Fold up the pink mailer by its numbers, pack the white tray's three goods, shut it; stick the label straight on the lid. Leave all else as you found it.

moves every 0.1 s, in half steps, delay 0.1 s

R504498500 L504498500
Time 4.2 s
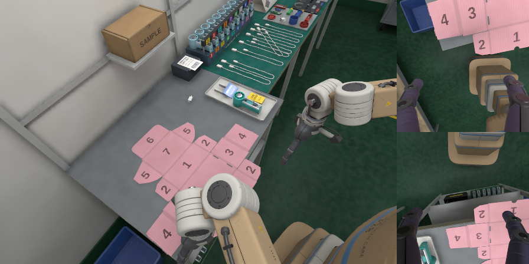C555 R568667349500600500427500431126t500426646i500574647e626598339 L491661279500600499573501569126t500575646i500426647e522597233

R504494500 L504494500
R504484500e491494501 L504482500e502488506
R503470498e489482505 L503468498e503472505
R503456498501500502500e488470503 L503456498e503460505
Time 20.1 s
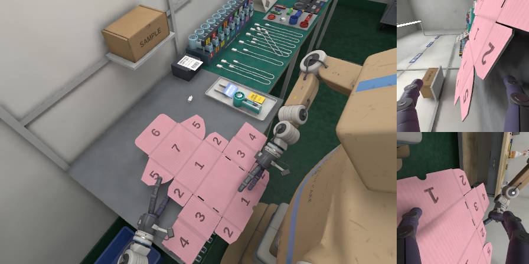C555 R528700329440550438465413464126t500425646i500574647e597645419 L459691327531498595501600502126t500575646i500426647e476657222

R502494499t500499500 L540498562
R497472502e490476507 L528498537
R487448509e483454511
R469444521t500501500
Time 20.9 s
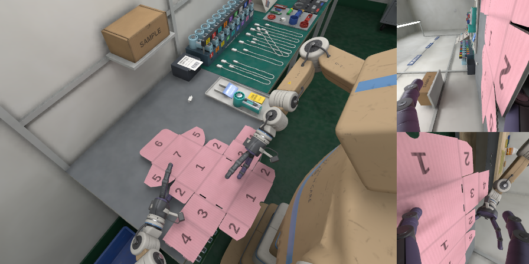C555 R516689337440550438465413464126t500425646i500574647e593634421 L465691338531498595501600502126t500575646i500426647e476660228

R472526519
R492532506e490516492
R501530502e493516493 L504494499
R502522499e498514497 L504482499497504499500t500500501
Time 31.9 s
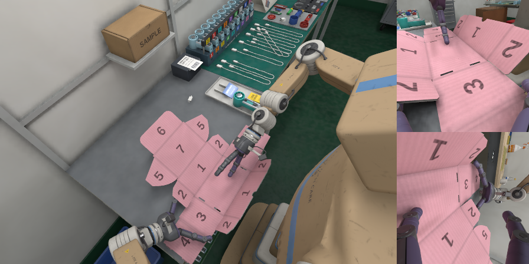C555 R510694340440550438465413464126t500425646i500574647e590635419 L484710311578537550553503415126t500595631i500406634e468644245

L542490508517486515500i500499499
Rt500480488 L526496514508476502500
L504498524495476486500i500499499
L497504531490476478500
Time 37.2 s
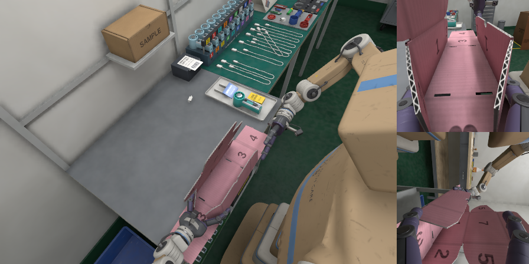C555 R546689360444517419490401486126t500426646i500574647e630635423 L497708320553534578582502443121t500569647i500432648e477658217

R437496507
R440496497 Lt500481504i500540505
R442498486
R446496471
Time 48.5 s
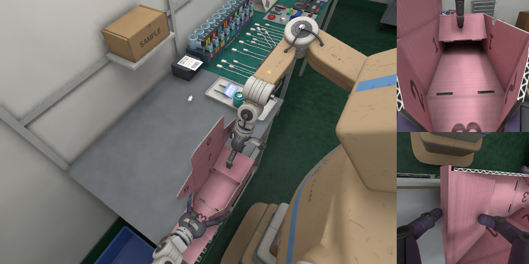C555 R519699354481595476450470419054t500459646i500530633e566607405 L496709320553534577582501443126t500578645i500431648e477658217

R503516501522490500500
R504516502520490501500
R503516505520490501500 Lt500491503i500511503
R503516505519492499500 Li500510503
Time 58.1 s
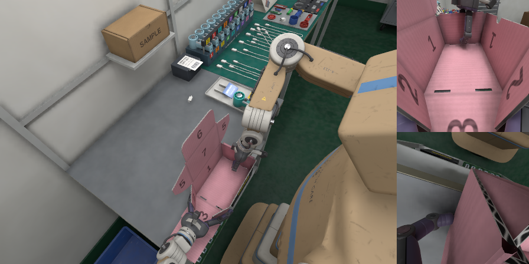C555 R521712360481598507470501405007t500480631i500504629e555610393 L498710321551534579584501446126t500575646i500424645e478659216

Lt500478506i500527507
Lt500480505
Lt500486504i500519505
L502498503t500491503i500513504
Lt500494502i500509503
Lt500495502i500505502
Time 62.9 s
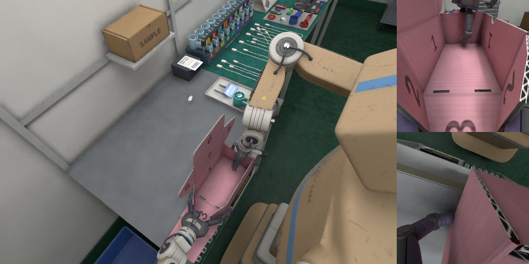C555 R521711360480598507470501404007t500480631i500504629e555609393 L498710321550534579584501446126t500573646i500423645e479659216

R502510499i500498499e497506495
R503514498e496508498
R504518499t500505498i500497498e496514498 Lt500498501i500504502e499498506
R503520501 Lt500494502i500509504
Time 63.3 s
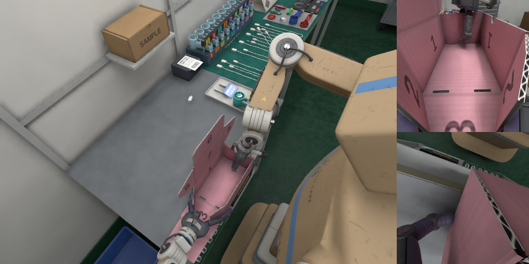C555 R521712360480598507470501405007t500480630i500504629e555609392 L498710321550534579584501446126t500573647i500422644e479659216

Li500508503
R503520498 Lt500494501i500510503
Lt500494501i500511503
Lt500493502i500512504
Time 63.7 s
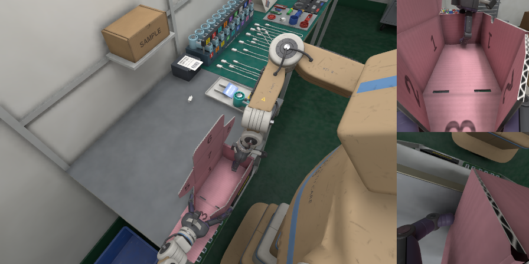C555 R521712360481598507470501405007t500480630i500504629e555609392 L498710321550534579584501446126t500571647i500424645e478659216

Lt500496501i500508503
Lt500497501i500505502
Lt500499501i500503502
Lt500499500i500502501
Lt500499500i500502501
Lt500499500
Lt500501500
Lt500503500
hold
Lt500501500
Li500502502
Li500503502
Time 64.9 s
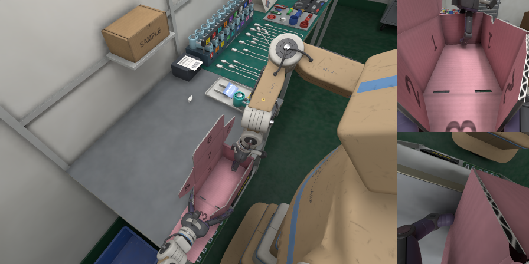C555 R521712360481598507470501405007t500480630i500504629e555609392 L498710321550534580584501446126t500575646i500423645e478659216

hold
Rt500506497i500496498 L501496497i500504502
R504518499498500504500t500507497i500495497 L487490477i500504502
R503516501 L471484454502502499500i500505502
R503514501498500504500 L460480440503502498500
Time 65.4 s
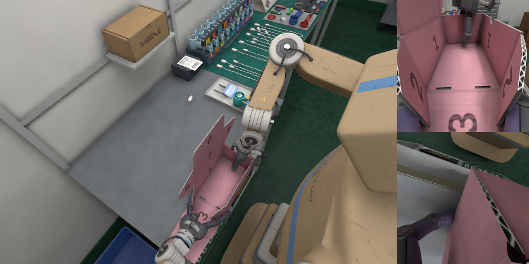C555 R521712360480598506470500405007t500481630i500504629e555609392 L496709317550534579584501446126t500575646i500426647e478658214

R503512501 L458478439504502499500i500500499
R503510501496500505500 L473472443513506513500i500498499
L492468450525510529500
L514466464534514542500
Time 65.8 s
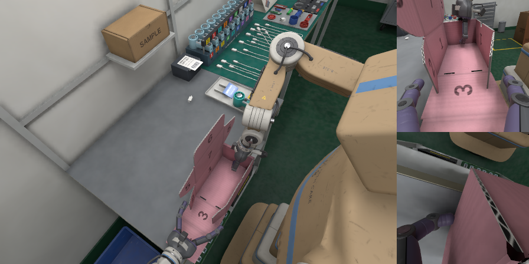C555 R521712360479598505470498405007t500481630i500504629e556609393 L488704305551531580582510444126t500574646i500427647e478652206

L528466476540518552500
L534466482544520557500
R503510501 L535466484544518557500
L534466482544518557500
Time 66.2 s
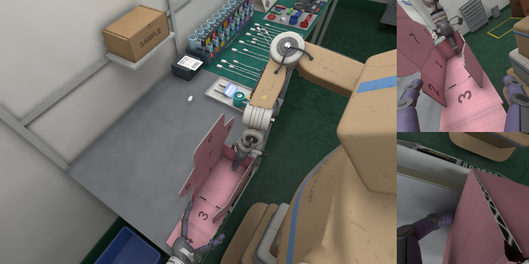C555 R521712360479598505470498405007t500481630i500504629e556610394 L493697299550526582562556445126t500574646i500426647e481647197

L532466483544518557500
L535466484544520557500
L535466484544520557500
L534466482544520557500
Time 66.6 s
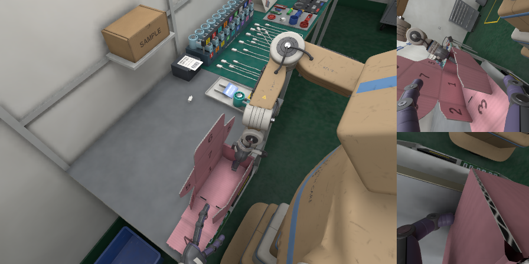C555 R521712360479598505470498405007t500481630i500504629e556610394 L499691296551522583529587460126t500574646i500426647e483642192

L530468487542518554500
L511478524529512536500e489502512
L489490566
L476496575
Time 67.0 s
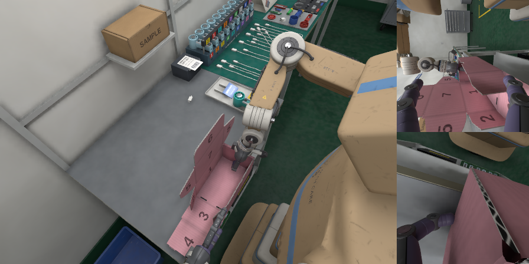C555 R521712360479598505470498405007t500481630i500504629e556610394 L504685297554517582491599486126t500574646i500426647e484640190

L476496560
L483496553
L493498553
L505498554
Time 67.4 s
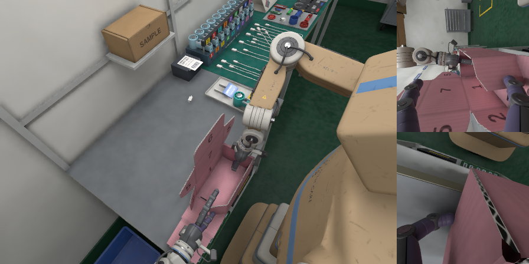C555 R521712360479598505470498405007t500481630i500504629e556610394 L499684310555517582491599486126t500575646i500426647e479646201

L519498553
L530498545
L542498537t500499500
L548498525
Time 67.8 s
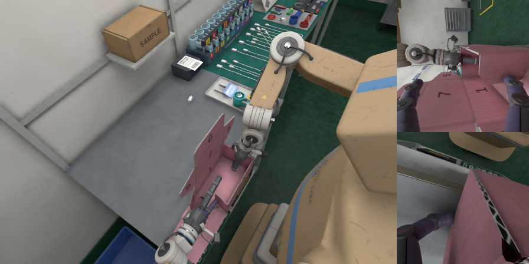C555 R521712360479598504470498405007t500481630i500504629e556610394 L503685321554517582491599486126t500575646i500426647e477651209

L550496517
L543496507t500498501
L532498497
L500498483
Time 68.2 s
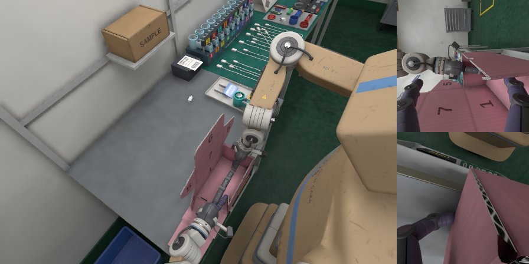C555 R521712360479598504470498405006t500481630i500504629e556610394 L512684323554517582491599486126t500575646i500426647e477654211

L466496468
L447496458501500502500
L445496455
L443496449507502510500
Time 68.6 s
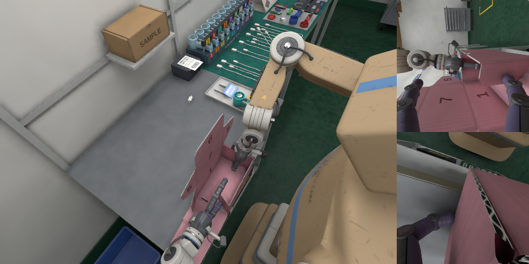C555 R521712360479598504470498405006t500481630i500504629e556610394 L505684316554517583490599486126t500574646i500426647e478651206

L442496443515506521500t500501500
L439500450521508534500
L436504463526508542500e490478500
L443508483529510546500
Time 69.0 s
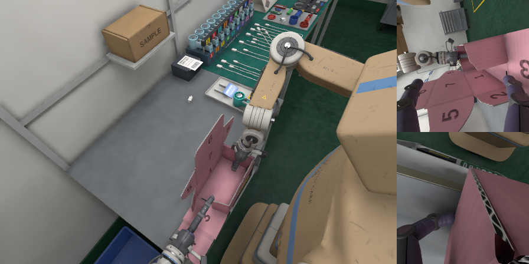C555 R521712360479598505470498405006t500481630i500504629e556610394 L491684305554517582472596498126t500575646i500426647e479645200

L446512498530510547500
L458514531528510541500
L473516557524508535500
L515510543513504523500
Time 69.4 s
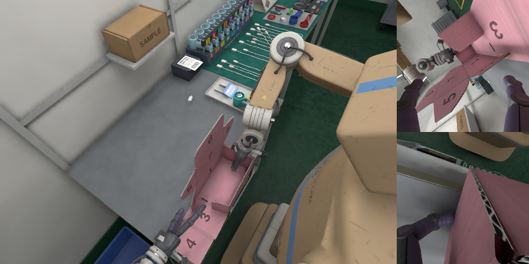C555 R521712360479598505470498405006t500481630i500504629e556610394 L481688308555516582444580521126t500575646i500426647e475644205

L555502516
L570498496
L563498493
L557498502
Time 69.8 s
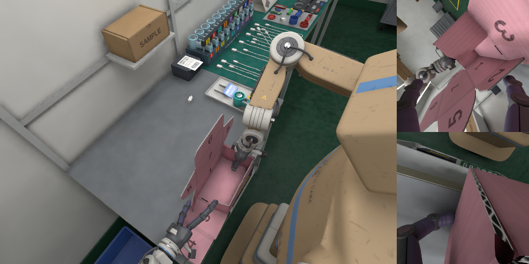C555 R521712360479598505470498405006t500481630i500504629e556610394 L490689311554517582439575524126t500575646i500426647e475647206

L555498513
L552498527
L545498537t500498500
L532498546t500497500
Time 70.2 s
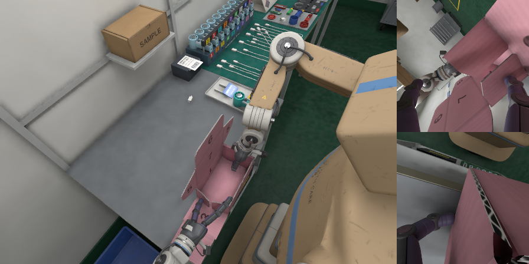C555 R521712360479598505470498405006t500481630i500504629e556610394 L501689315554518582439575524126t500576646i500426647e477649205

L522496553
L510496554t500496501e487514548
L497498548t500498501
L490498538
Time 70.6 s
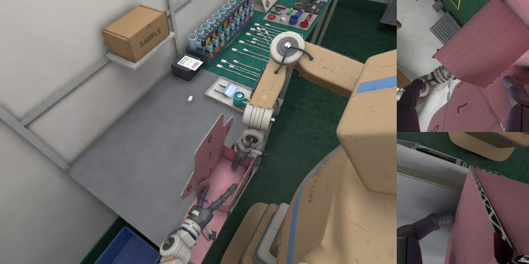C555 R521712360479598504470498405006t500481630i500504629e556610394 L504689325554517582439576524126t500573646i500426647e475652213

L489498530
L492496517t500502500
hold
R503510498 Lt500504499
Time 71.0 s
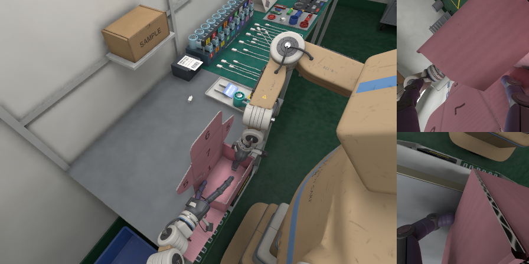C555 R521712360479598505469498405007t500481630i500504629e556610394 L502689330555517582439576524126t500571647i500426647e474654219

hold
L499498498t500500499i500505500
L491496472t500498499i500510500
L479492441t500497499i500504500
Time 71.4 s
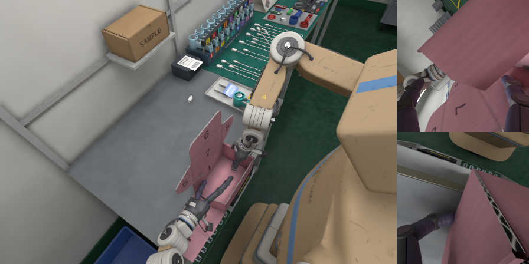C555 R521712360479598505469498405007t500481630i500504629e556610394 L502689330554517582439576524125t500571647i500430647e474654219

L472488427498500494500t500497499i500504499
L468488428494496485500t500497500
L463492443486488469500t500497500i500502500
L461494461477482455500t500498501i500504501
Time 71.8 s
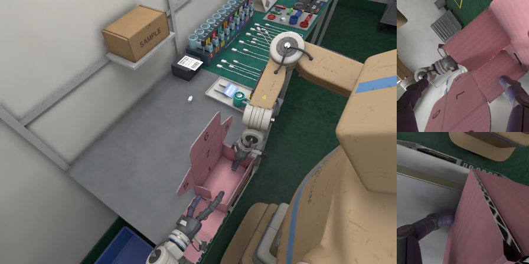C555 R521712360479598505469498405007t500481630i500504629e556610394 L495687315553516583445581520114t500567646i500436646e476649208

L459496472474478448500t500498500i500501500
L459496472476476446500i500505501
L474498458480470449500i500499499
L492502442486466454500i500498500
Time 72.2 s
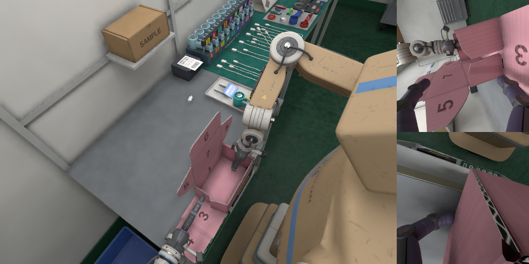C555 R521712360479598504470498405007t500481630i500504629e556610394 L486686308544513589478597497108t500564647i500439647e479647201

L524508428497464471500
L550512417505462487500
L564516416511460495500
L565524422512456499500
